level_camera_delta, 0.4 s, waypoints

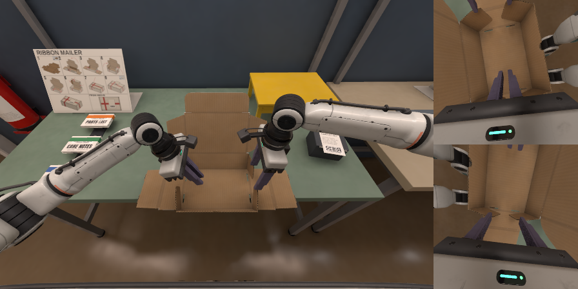R 130 482 280, -8 100 1, 0 -1 100, 79. L -61 508 277, 39 92 1, -3 2 -100, 14. Base. Head 0 50. Camera 577, 0 76 65, 100 0 0

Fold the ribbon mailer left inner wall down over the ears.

R498514498498500499464 L422449484535551483486 B500500500 E500500
